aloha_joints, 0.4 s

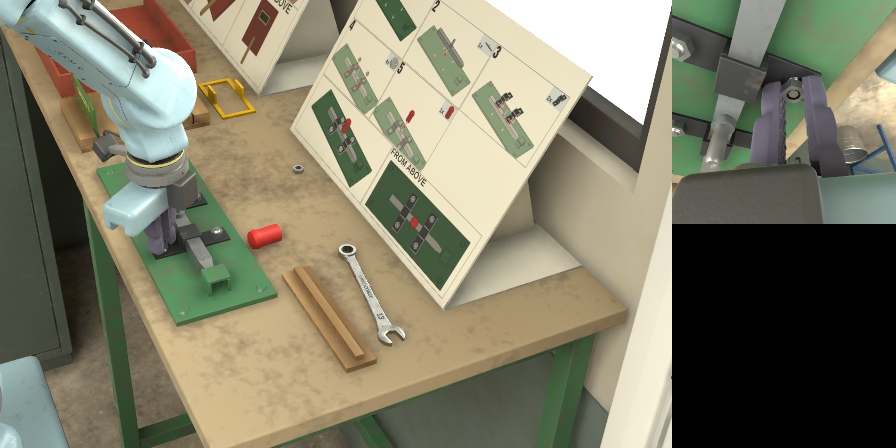R joints -49 10 -18 131 -7 45 69, 349 182 948, 1 0 -100, -80 -60 -1, 12. Torso joints 460. Camera 111 -741 1667, 36 72 -60, 90 -43 2
[-0.850, 0.172, -0.316, 2.288, -0.126, 0.793, 1.199, 0.17, 0.460]

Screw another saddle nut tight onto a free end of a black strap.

[-0.952, 0.179, -0.450, 2.293, -0.079, 0.795, 1.989, 0.00, 0.460]
